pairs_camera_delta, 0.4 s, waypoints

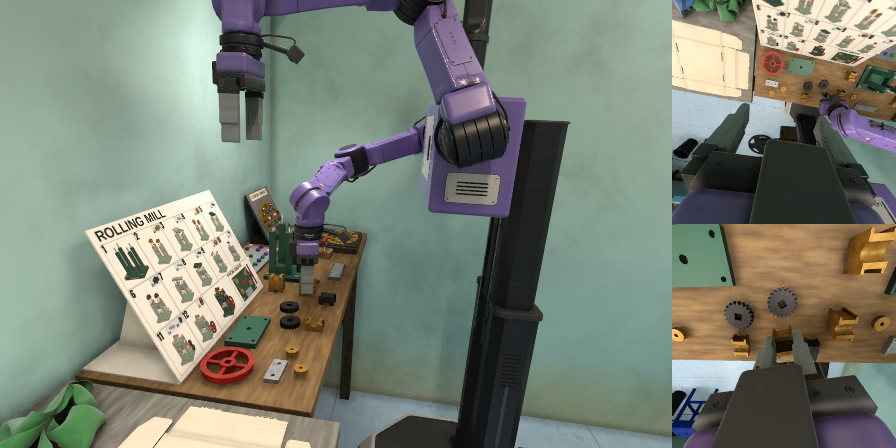R -70 150 937, -5 97 25, -5 -25 97, 26. L -159 -154 661, -4 97 25, 15 -25 96, 94. Base. Camera 452, 4 -97 -25

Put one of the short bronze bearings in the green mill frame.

R: position x=-64 y=-84 z=+43 rotation rx=+0.2 ry=+4.6 rz=+1.0 grip=-14 | L: position x=+0 y=+0 z=+1 rotation rx=-0.1 ry=+0.0 rz=+0.0 | base forward=+0 left=+0 turn_left=+0.0
